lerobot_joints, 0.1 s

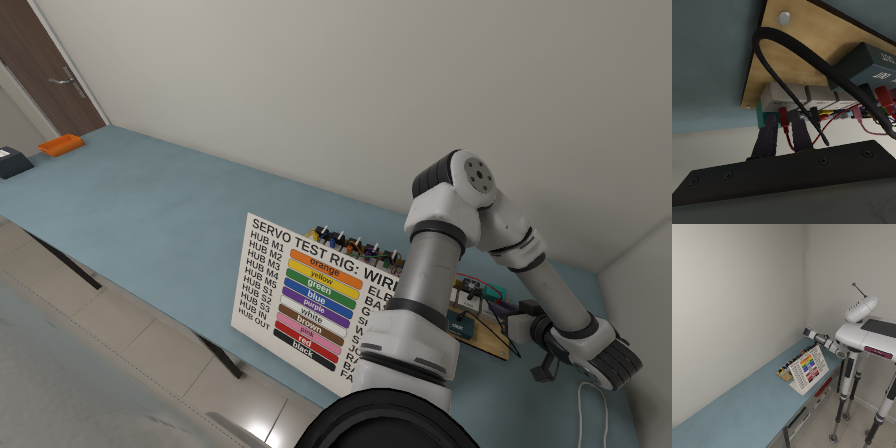R joints -8 105 121 117 119 95 33, 690 -182 56, 62 43 -66, -56 83 1, 19. Torso joints 670. Base. Camera 243 36 644, 63 31 -71, 44 -90 0
{"j1.pos": -8.0, "j2.pos": 105.3, "j3.pos": 121.4, "j4.pos": 117.1, "j5.pos": 118.9, "j6.pos": 95.2, "j7.pos": 33.4, "grip.pos": 18, "t1.pos": 670.3, "forward.pos": 0.0, "left.pos": 0.0, "turn_left.pos": 0.0}

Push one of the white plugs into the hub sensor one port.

{"j1.pos": -7.8, "j2.pos": 105.7, "j3.pos": 120.7, "j4.pos": 117.5, "j5.pos": 118.0, "j6.pos": 95.7, "j7.pos": 33.5, "grip.pos": 23, "t1.pos": 670.3, "forward.pos": 0.0, "left.pos": 0.1, "turn_left.pos": 0.0}
